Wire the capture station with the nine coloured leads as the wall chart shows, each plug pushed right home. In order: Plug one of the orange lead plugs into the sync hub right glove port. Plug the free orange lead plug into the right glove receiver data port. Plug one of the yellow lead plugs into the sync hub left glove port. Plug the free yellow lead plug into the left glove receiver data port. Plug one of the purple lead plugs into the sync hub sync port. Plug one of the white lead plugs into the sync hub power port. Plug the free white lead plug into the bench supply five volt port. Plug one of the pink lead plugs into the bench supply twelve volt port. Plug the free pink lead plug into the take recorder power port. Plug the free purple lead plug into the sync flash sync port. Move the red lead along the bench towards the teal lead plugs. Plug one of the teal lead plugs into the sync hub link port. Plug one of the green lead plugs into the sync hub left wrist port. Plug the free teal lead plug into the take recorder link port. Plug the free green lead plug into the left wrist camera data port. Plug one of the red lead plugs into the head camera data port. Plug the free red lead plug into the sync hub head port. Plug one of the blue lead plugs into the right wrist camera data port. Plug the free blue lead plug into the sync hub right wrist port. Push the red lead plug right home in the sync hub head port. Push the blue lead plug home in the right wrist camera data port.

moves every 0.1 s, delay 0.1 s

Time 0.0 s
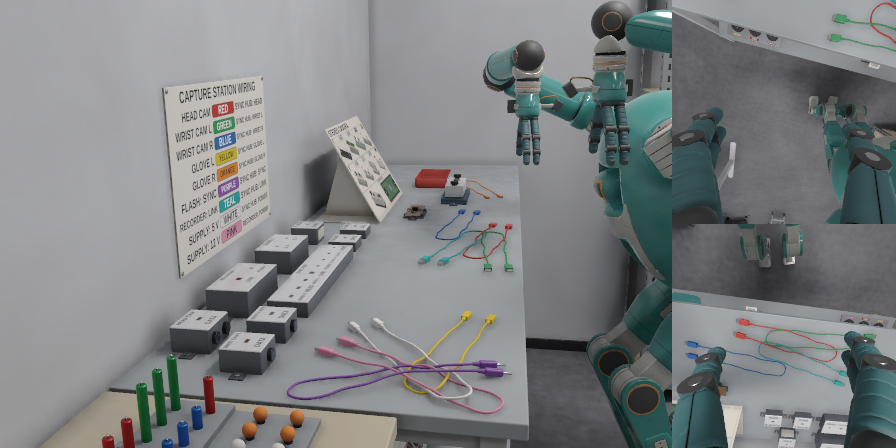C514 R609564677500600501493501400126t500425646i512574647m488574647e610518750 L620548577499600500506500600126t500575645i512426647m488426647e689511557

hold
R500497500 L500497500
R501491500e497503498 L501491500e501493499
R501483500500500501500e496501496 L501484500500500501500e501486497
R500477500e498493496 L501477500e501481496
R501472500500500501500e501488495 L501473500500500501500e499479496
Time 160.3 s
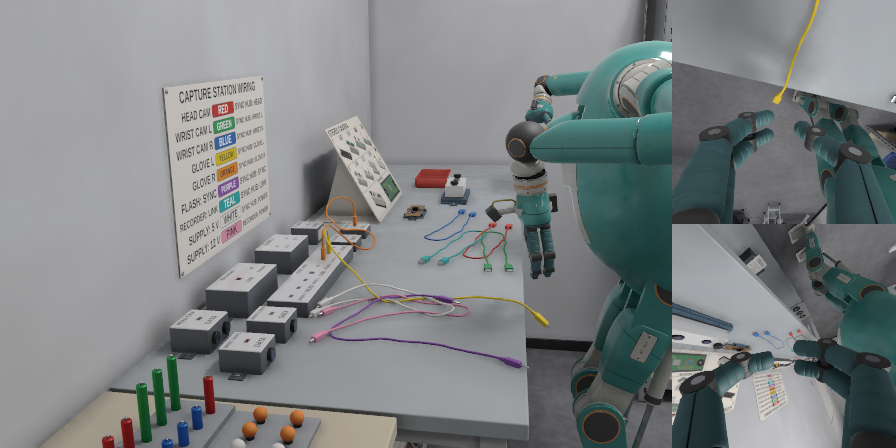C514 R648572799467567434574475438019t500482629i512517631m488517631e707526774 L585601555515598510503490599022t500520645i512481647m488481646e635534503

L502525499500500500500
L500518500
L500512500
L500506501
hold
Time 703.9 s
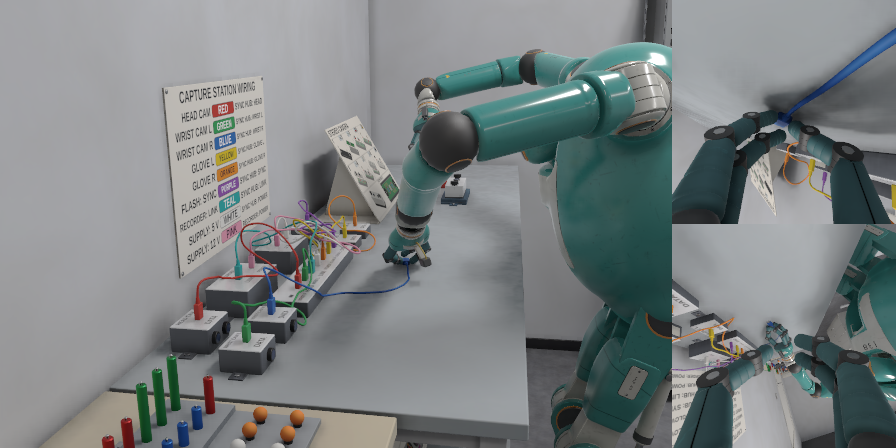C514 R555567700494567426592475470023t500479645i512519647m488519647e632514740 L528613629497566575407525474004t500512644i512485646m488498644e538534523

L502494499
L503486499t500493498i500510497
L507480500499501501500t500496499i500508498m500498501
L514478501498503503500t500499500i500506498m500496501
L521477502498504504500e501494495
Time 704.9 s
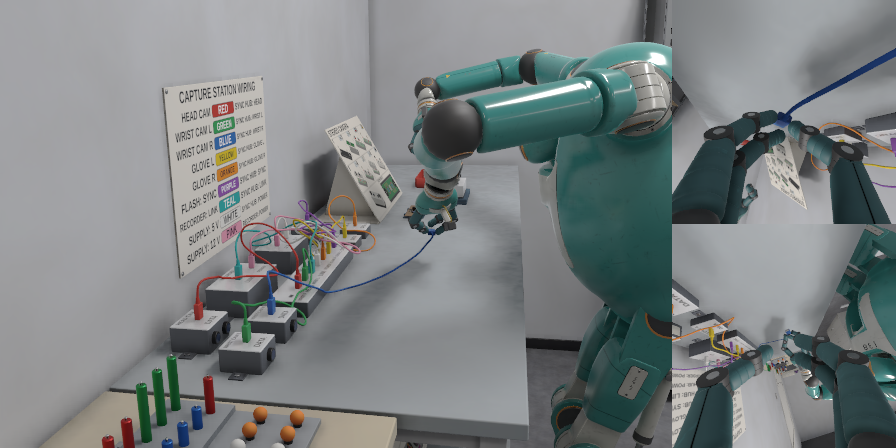C514 R555567700494567426592475471023t500479645i512519647m488519647e632514740 L547594630497572569403513482006t500513645i512485647m488495645e538528521

L530480502496506504500
L528481502497505504500e495488516
L522485501497503503500e496489515
L514491501498502502500e498493511
L508494501499502501500
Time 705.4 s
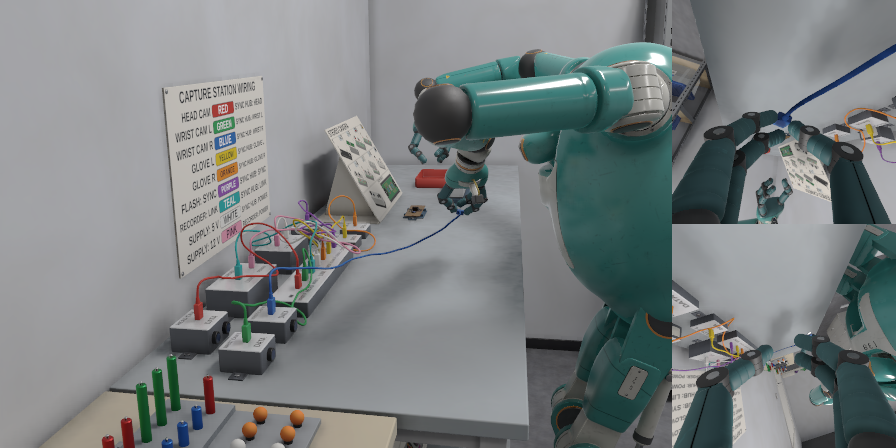C514 R555567700494567426592475470023t500479645i512519647m488519647e632514740 L561584632497576564401505489006t500513645i512485647m488495645e536523528

hold
hold
L500501500500500500500
hold
hold
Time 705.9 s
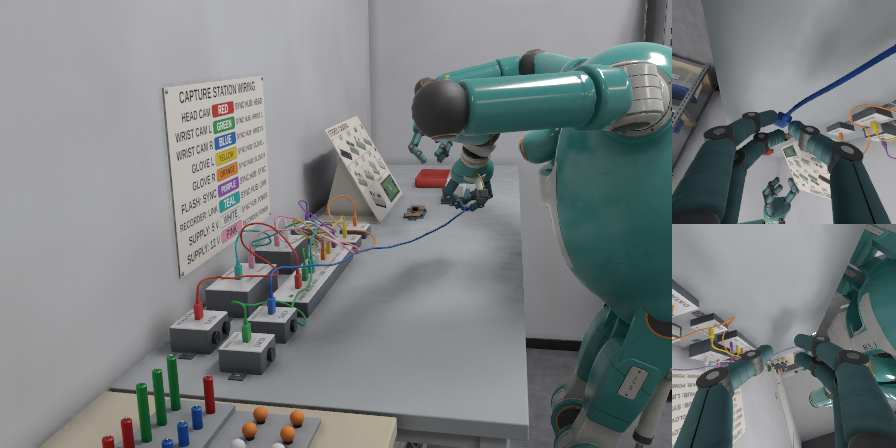C514 R555567700494567426592475470023t500479645i512519647m488519647e632514740 L563583632497577564401504491006t500513645i512485647m488495645e536522528

hold
hold
hold
L497498494499501502500
L494495486498503504500
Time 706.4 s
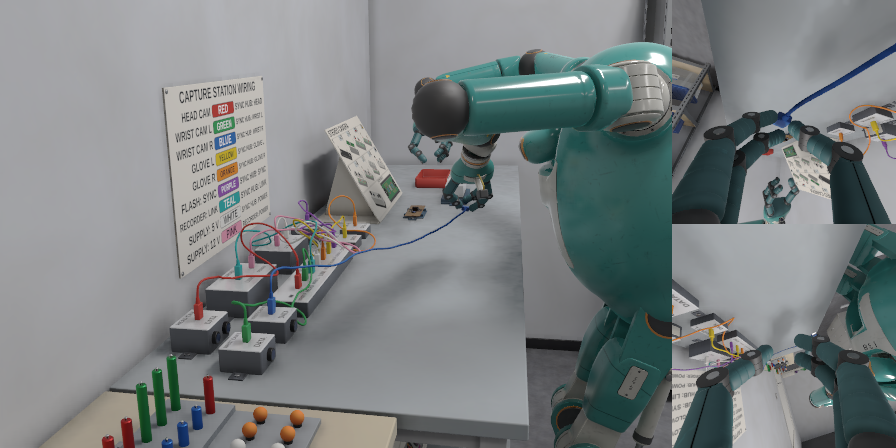C514 R555567700494567426592475470023t500479645i512519647m488519647e632514740 L562583631497577564400503491006t500513645i512485647m488495645e536522527

L489492475495506506500
L485489464493509509500e510463471
L482486457492511511500e516458464
L480485454491512511500t500496499e522462460
L480484453491512511500t500495498i500506498m500501499e527467459
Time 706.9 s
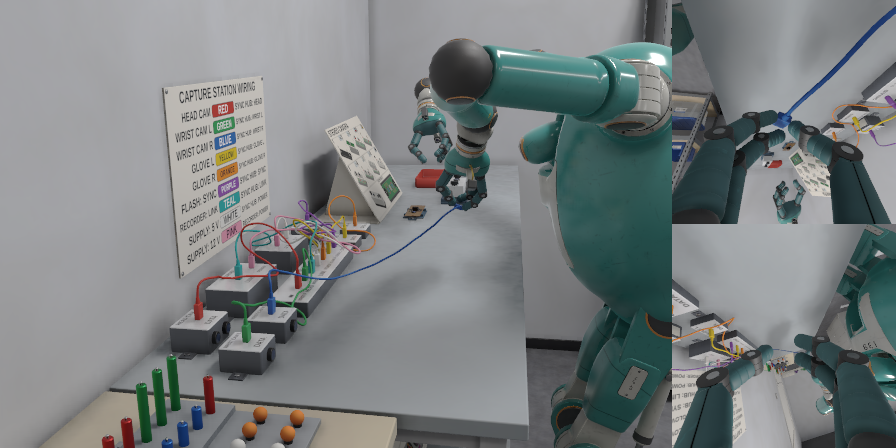C514 R555567700494567426592475470023t500479645i512519647m488519647e632514740 L554576611493584554401486509006t500513645i512485647m488495645e544504510

L480484452491512512500t500494498i500507498m500502499
L479485452491512512500t500493498i500508498
L479485453491512512500t500493497i500509497m500503499
L476487454490513513500t500493497i500510496
L473490455490513514500
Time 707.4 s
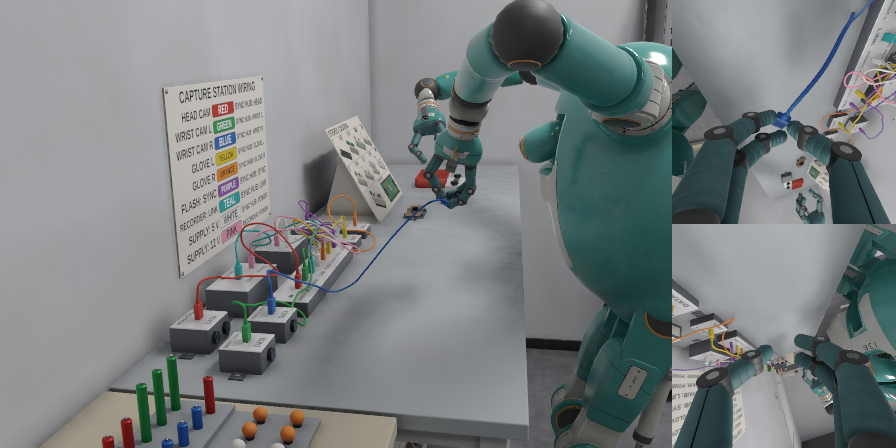C514 R555567700494567426592475471023t500479645i512519647m488519647e632514740 L542567580483590539413468537003t500511645i512485647m488498644e563495489

L470492457490513514500t500494498i500510497
L469494458489514514500t500497499i500508498m500498501
L467496458489514514500t500498499i500507498m500497501
L466496459490514514500
L466496459490514514500
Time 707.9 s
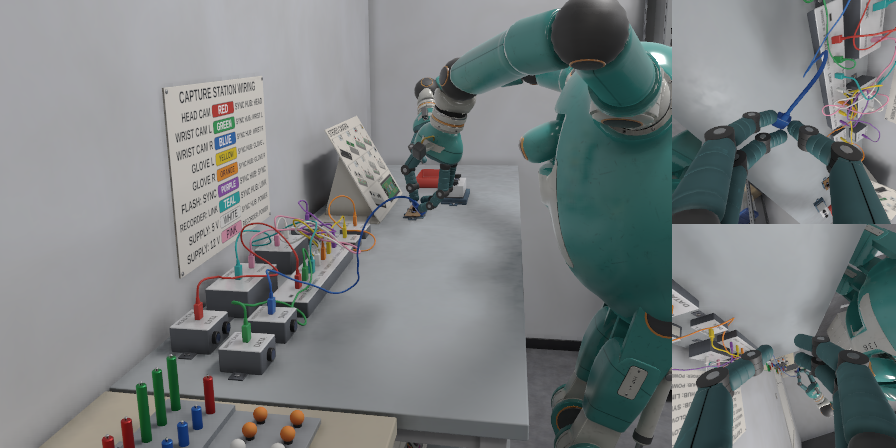C514 R555567700494567426592475470023t500479645i512519647m488519647e632514740 L527565558470591528433459562005t500513645i512485647m488496645e578496478

L467498461489514515500
L467504470489514515500
L466511483490514515500i500506498
L466521499490514515500t500496499e481503511
L467528512489514515500
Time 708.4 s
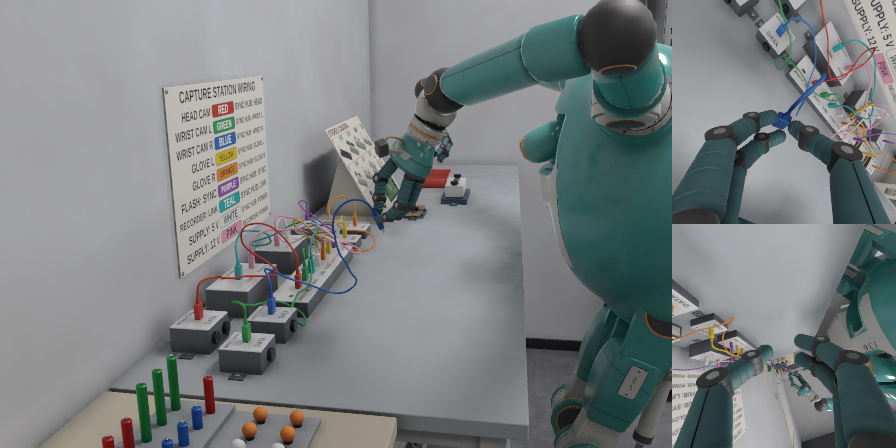C514 R555567700494567426592475470023t500479645i512519647m488519647e632514740 L509569544452586519464461585006t500513645i512485647m488495645e579497476

L467531520490514514500t500495498i500507497m500501500
L469533521492512513500t500494497i500508497m500502499
L471533519493510511500t500493497i500509497m500503499
L473530517494508509500t500493497i500510497
L476527515496506507500t500492497i500511496m500503499
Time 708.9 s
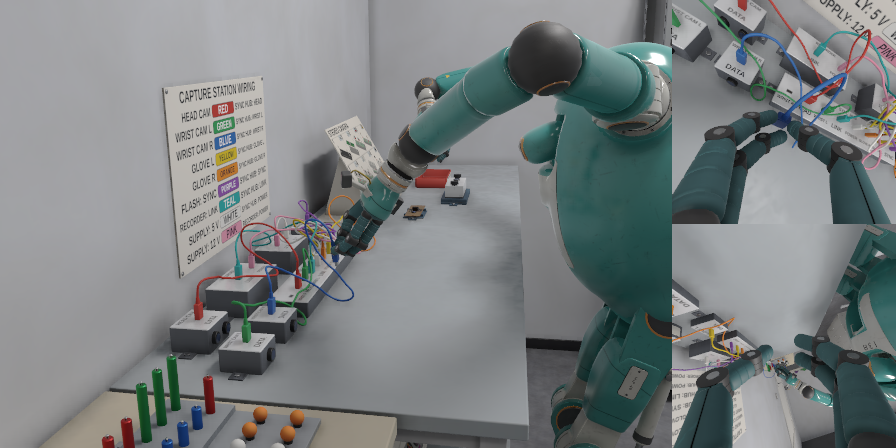C514 R555567700494567426592475470023t500479645i512519647m488519647e632514740 L489588554438577517493473596004t500512645i512485647m488498644e560505488

L479523512497505505500e481515517
L485517508498503504500e487510513
L491510505499502503500t500496499i500509497m500498501
L496504502t500498500i500507498m500496502
Lt500498499
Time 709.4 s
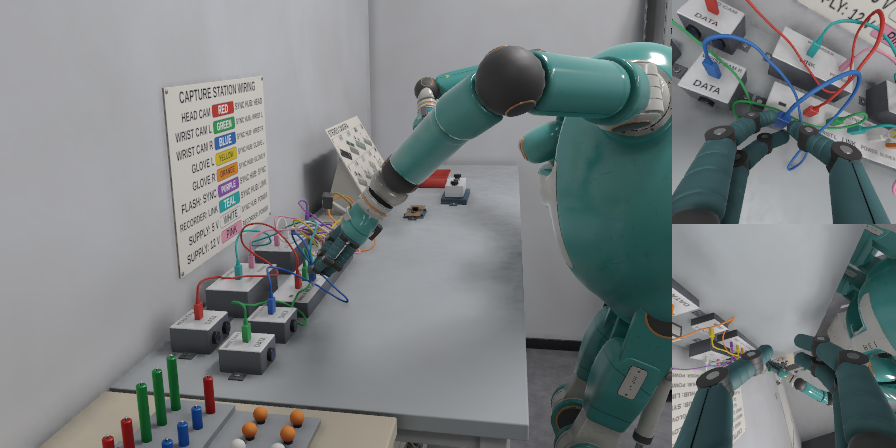C514 R555567700494567426592475471023t500479645i512519647m488519647e632514740 L483595556435574517499476597004t500513646i512485647m488498644e554511493

Lt500497499i500506498
Lt500496498
hold
hold
hold
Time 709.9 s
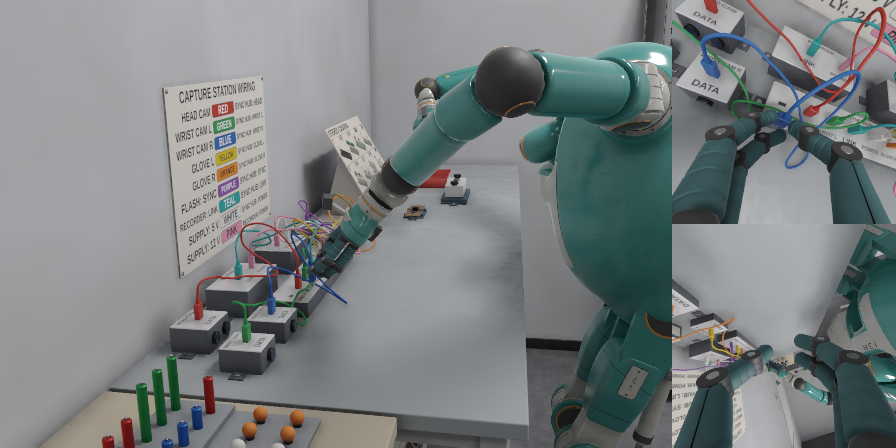C514 R555567700494567426592475471023t500479645i512519647m488519647e632514740 L483595556435574518499476597005t500513645i512485647m488496645e554511493

L500499500
hold
hold
hold
L495502502500499501500
L490504503501499502500
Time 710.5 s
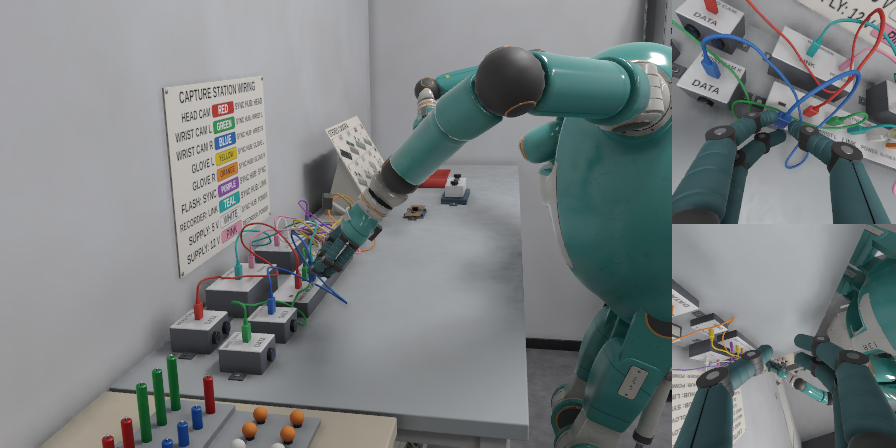C514 R555567700494567426592475470023t500479645i512519647m488519647e632514740 L482595557434573517498476597005t500513645i512485647m488496645e553511494

L485507505502499503500
L482508507502499504500
L484508506501499503500
L488507504500500502500
L493506502
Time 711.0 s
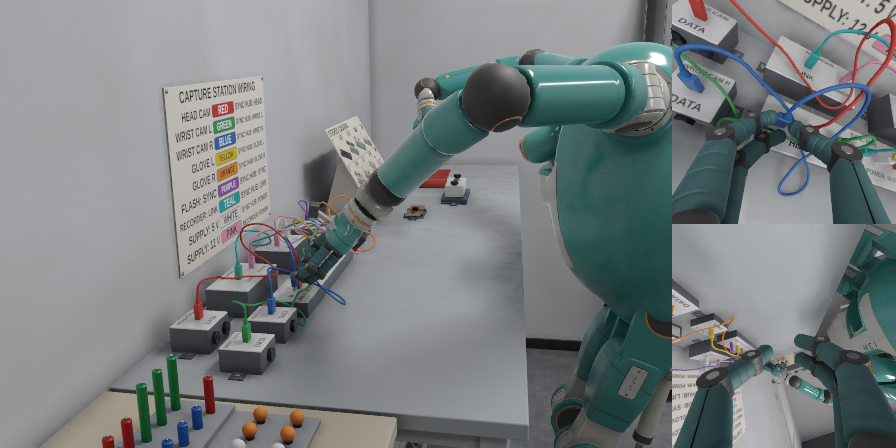C514 R555567700494567426592475470023t500479645i512519647m488519647e632514740 L474599559431570518498474597005t500513645i512485647m488496645e550517498

L497504501
hold
hold
hold
L500502500501500500500
L500504499502501500500
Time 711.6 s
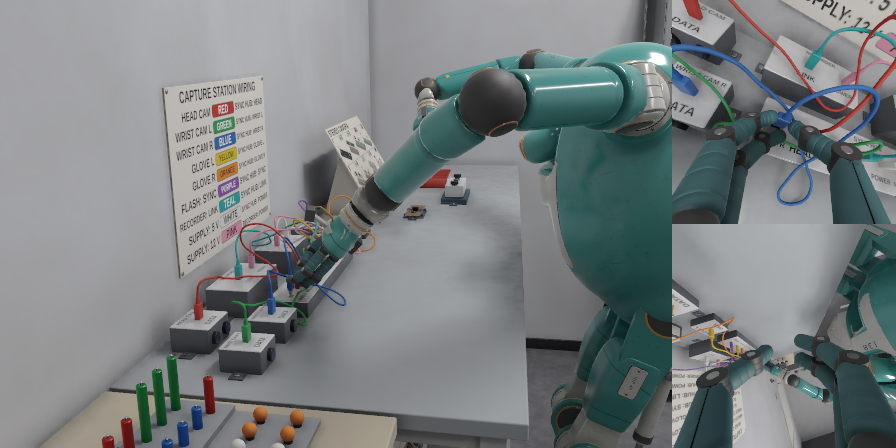C514 R555567700494567426592475470023t500479645i512519647m488519647e632514740 L473600559431570518499474596005t500513645i512485647m488496645e549518498

L499505499
L499504500
L500505501
L501505500t500494498m500501499
Lt500493498i500506498
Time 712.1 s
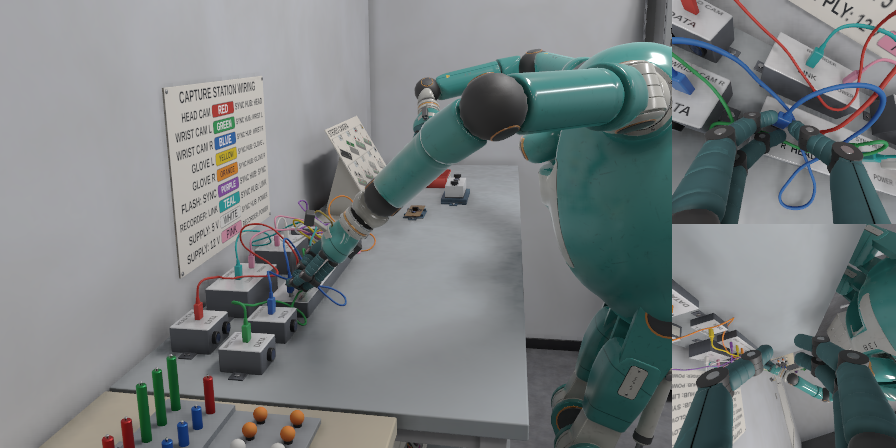C514 R555567700494567426592475470023t500479645i512519647m488519647e632514740 L473602559430569519500472596005t500513645i512486647m488496645e549520498

Lt500492497i500507498m500502499
L500503500t500492497i500508497m500502499
Lt500491496i500509497m500503499
hold
L501501499
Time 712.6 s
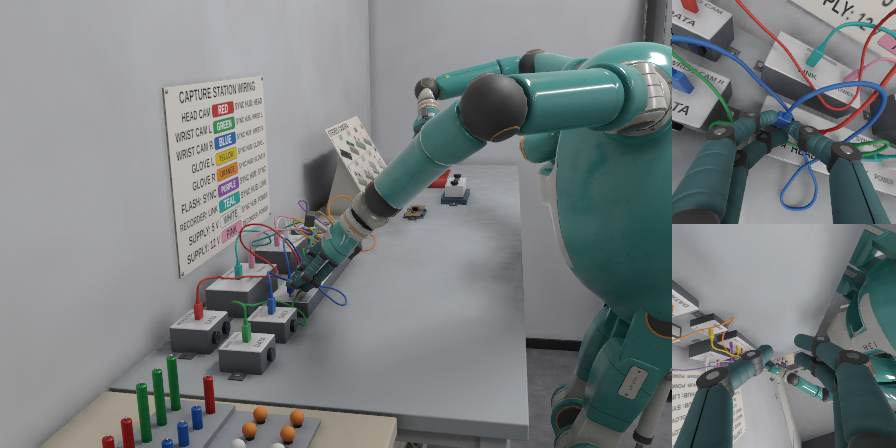C514 R555567700494567426592475471023t500479645i512519647m488519647e632514740 L473602559430569519500472596002t500512645i512485647m488499644e549520498

L501500499
L500501499
L500502499t500493497i500509497m500499500
L500504499t500496499i500506498m500497501
L500505499t500495498i500507498m500498501e498499502
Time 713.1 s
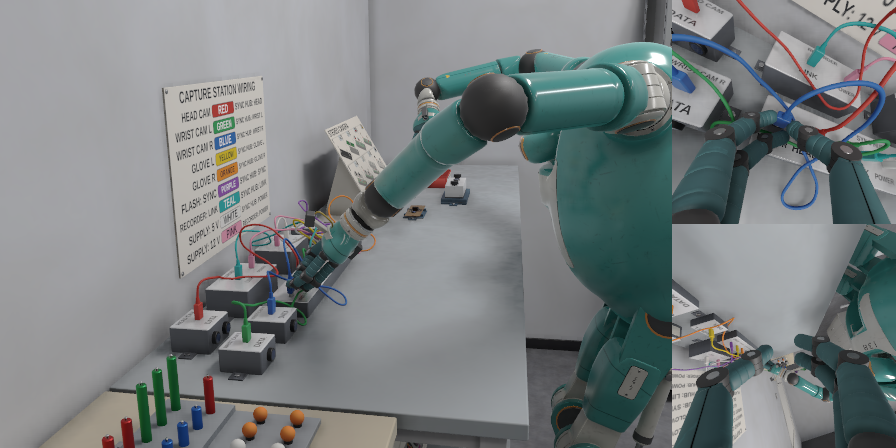C514 R555567700494567426592475470023t500479645i512519647m488519647e632514740 L473602559430569520500472596003t500512645i512485647m488498644e550520497

Lt500494498i500508498
Lt500493497i500509497m500501500
Lt500492497m500502499
Li500510497
Lt500492497
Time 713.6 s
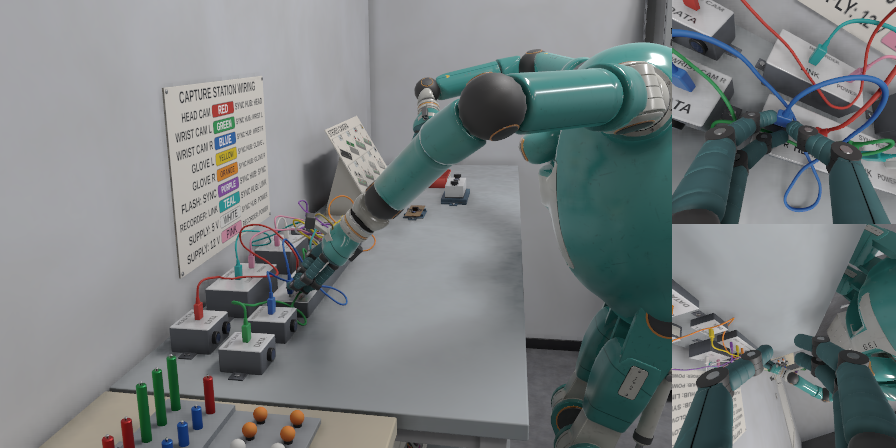C514 R555567700494567426592475470023t500479645i512519647m488519647e632514740 L473602558431569520500472596002t500511645i512485647m488499644e549519498

L500501500
L500500500
L500499500m500502500
L500498499t500496499i500504499m500500501
Lt500499500i500502499m500498501
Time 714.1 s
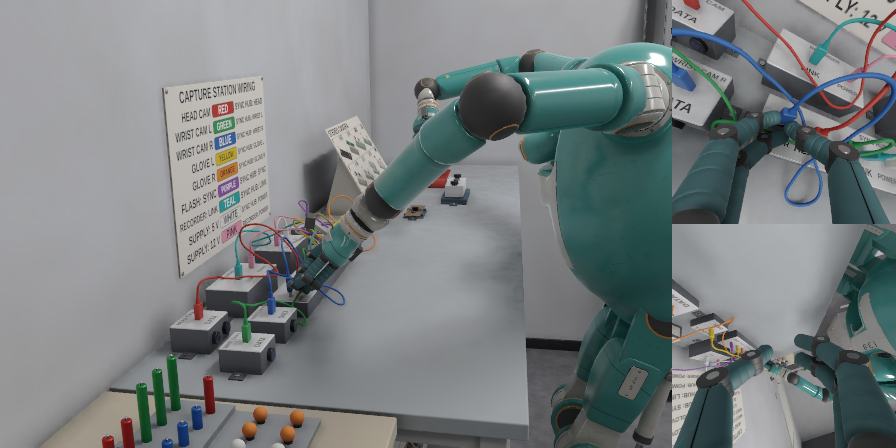C514 R555567700494567426592475470023t500479645i512519647m488519647e632514740 L473602558431569519499473596000t500509644i512489646m488499644e549519498

Lt500498500i500503499
Lm500499500
hold
hold
L500500499501503500500m500501500
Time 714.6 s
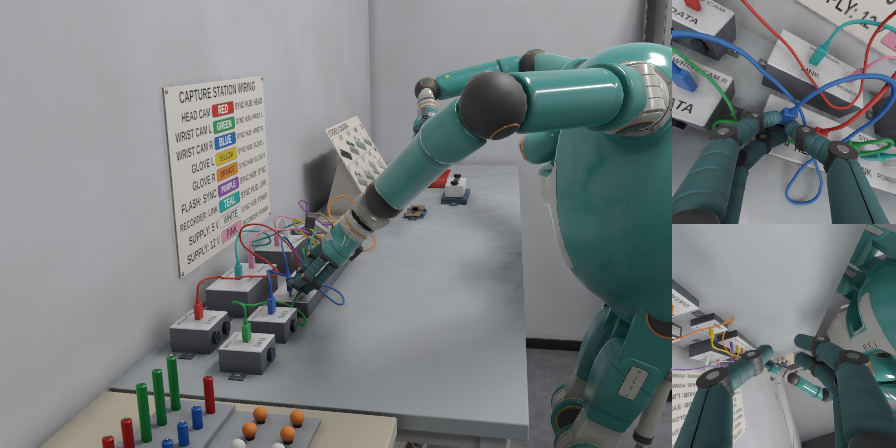C514 R555567700494567426592475470023t500479645i512519647m488519647e632514740 L473602558431569519499473596000t500509645i512489646m488497645e549519498

L500500498502505501500
L500501498502506501500
L500501499503507501500i500503499
L500501499504508502500e508508490
L499501498504508502500
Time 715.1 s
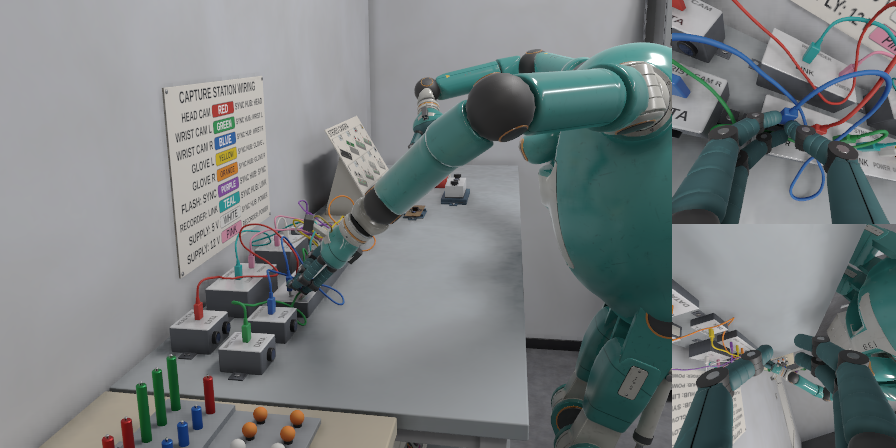C514 R555567700494567426592475471023t500479645i512519647m488519647e632514740 L473602558432566533514468594000t500509645i512489646m488498645e552521494

L499501497503507502500
L500502498503507501500e506508492
L500501499503507501500
L501500499502505501500
L500499499501503501500t500497498
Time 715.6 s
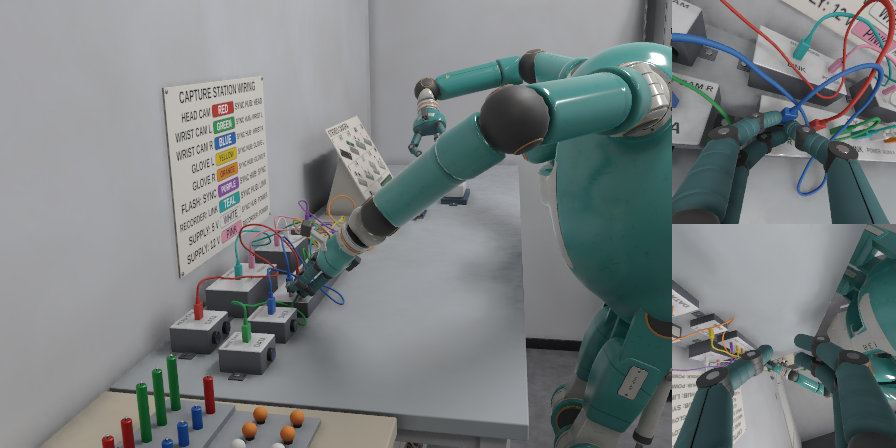C514 R555567700494567426592475470023t500479645i512519647m488519647e632514740 L474602557435563543525464590000t500509645i512490646m488498645e555523490

hold
hold
Lt500497499
hold
hold
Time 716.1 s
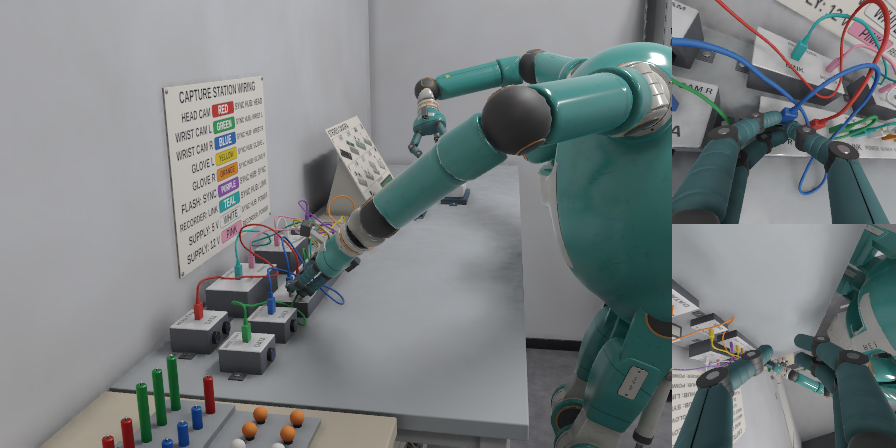C514 R555567700494567426592475470023t500479645i512519647m488519647e632514740 L473602557435562544526464590000t500509645i512490646m488498645e556524490

hold
L500501501
hold
hold
hold
L500500499501500500500
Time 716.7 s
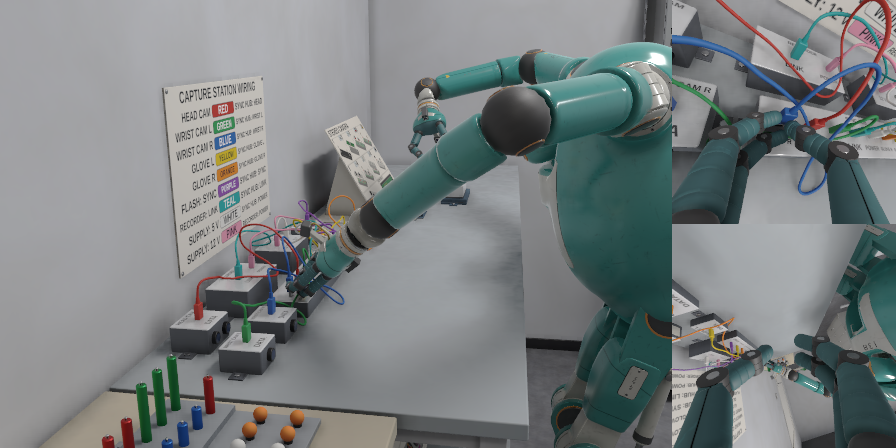C514 R555567700494567426592475470023t500479645i512519647m488519647e632514740 L473603557435562544526464590000t500509645i512490646m488498645e555524490

hold
L500501499502501501500e504508496
Le505510495
L501501499502501500500
L500500500502501500500
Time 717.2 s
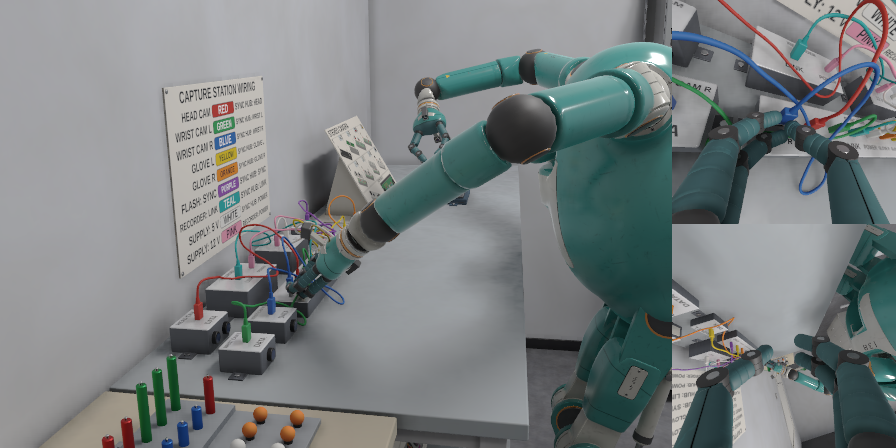C514 R555567700494567426592475470023t500479645i512519647m488519647e632514740 L474603557436560547527461588000t500509645i512490646m488498645e557527488

hold
L500501500
hold
hold
hold
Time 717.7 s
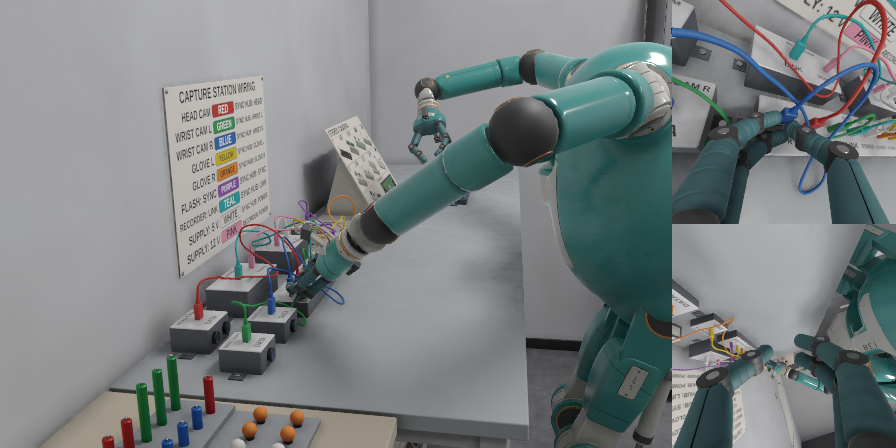C514 R555567700494567426592475470023t500479645i512519647m488519647e632514740 L474603557435560547528461588000t500509645i512490646m488498645e558527488

L500501500
L500502500e503507498
L500502500e503508497
L500503499e502505498
Le501504499
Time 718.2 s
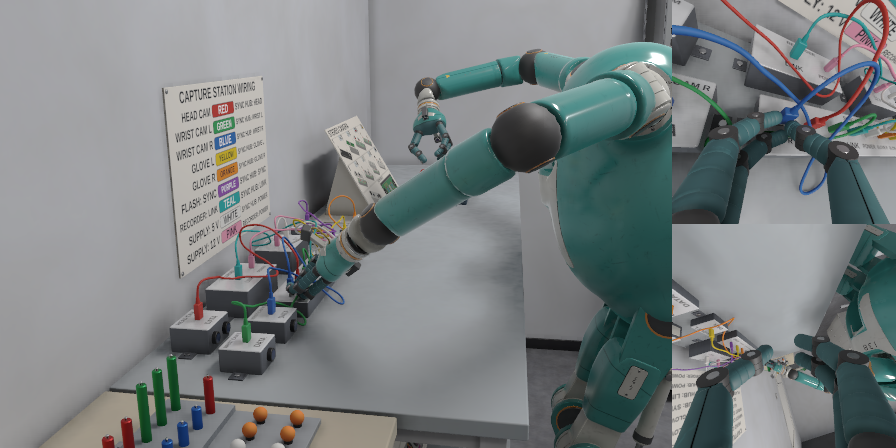C514 R555567700495567426592475471023t500479645i512519647m488519647e631514740 L474604556436560547528461588000t500509645i512490646m488498645e558530487

Lt500496498i500503499m500501500
Lt500497499i500503500m500500501
hold
hold
Lt500496498i500503499
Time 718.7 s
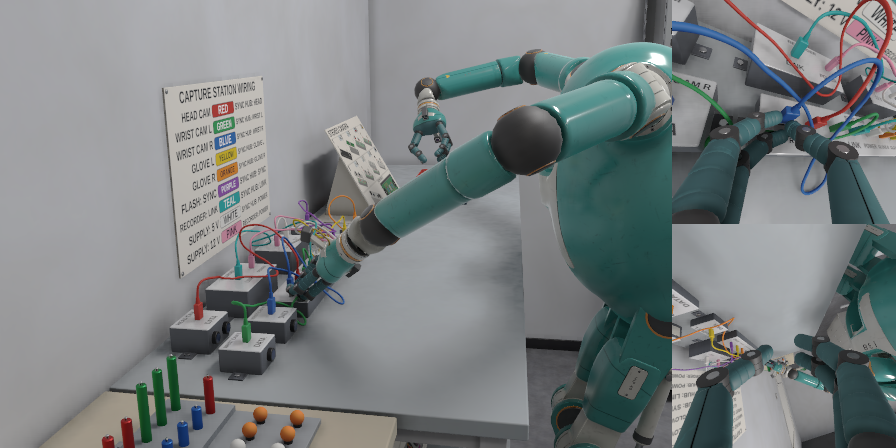C514 R555567700494567426592475470023t500479645i512519647m488519647e632514740 L474604556435560547528461588000t500510645i512490646m488498646e559530487

hold
hold
hold
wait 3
L500500501
L500499501499501499500
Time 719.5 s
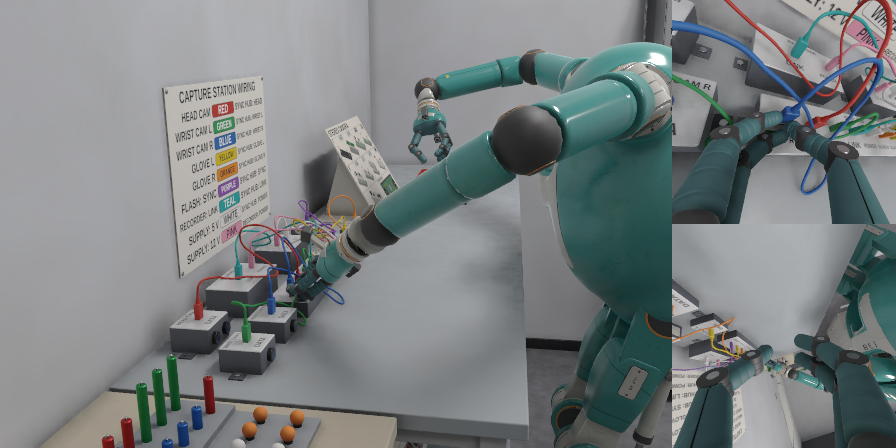C514 R555567700494567426592475470023t500479645i512519647m488519647e632514740 L474604556435560547528461588000t500510645i512490646m488498646e559530487

L500499500498501497500
L499499500498501495500
L499499500497501495500
L499499500497501495500
L499499499498501495500
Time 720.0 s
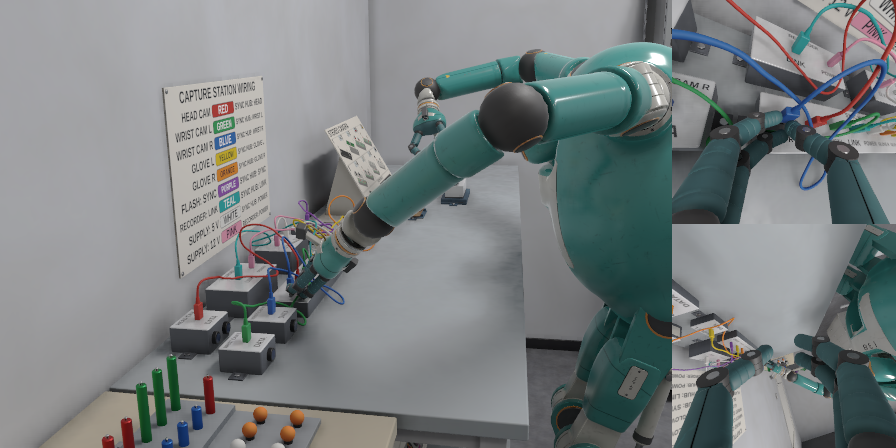C514 R555567700494567426592475470023t500479645i512519647m488519647e632514740 L474603557441567546526462589000t500510645i512490646m488498646e554520492

L499499498
L499500499499500499500
hold
hold
L500500501
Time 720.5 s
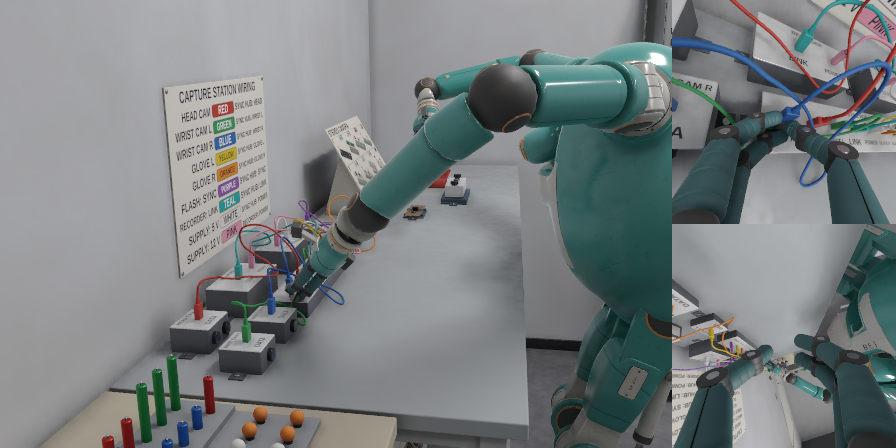C514 R555567700494567426592475470023t500479645i512519647m488519647e632514740 L473603556443569546526462589000t500509645i512490646m488498646e552516495

hold
L500500502
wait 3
L500501500
hold
L501501500
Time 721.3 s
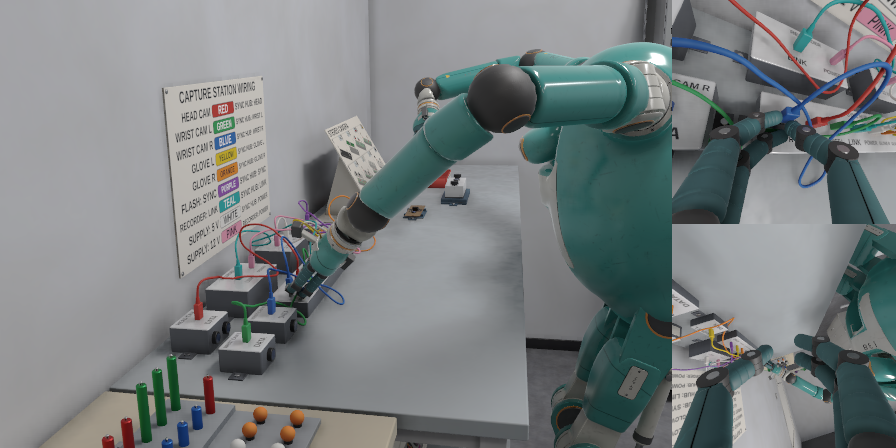C514 R555567700494567426592475470023t500479645i512519647m488519647e632514740 L473603557443569546526462589000t500509645i512490646m488498646e552516495

L501502500
L500502500
L500502500
L500503500m500501499
Lt500495498i500504499
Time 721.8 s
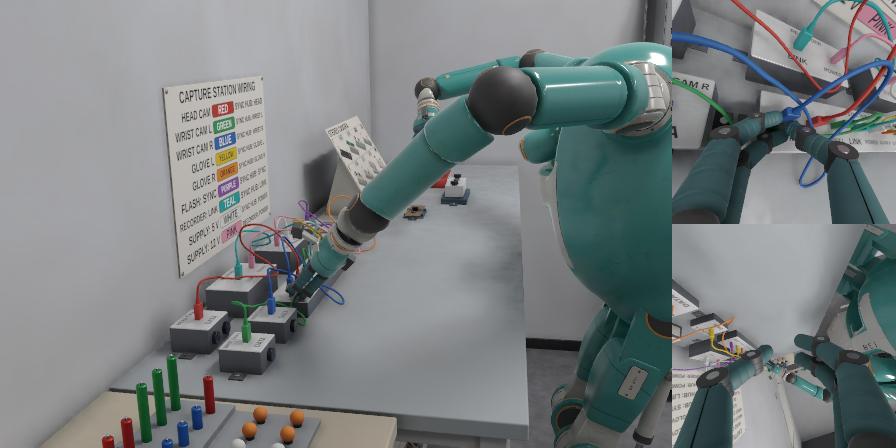C514 R555567700494567426592475470023t500479645i512519647m488519647e632514740 L473604557443569546526462589000t500510645i512491646m488498646e552517495

Lt500494498m500502499
Lt500493497i500505498m500502499
Lt500492497m500503499
Lt500491496i500506498m500504498
Lt500492497m500503499
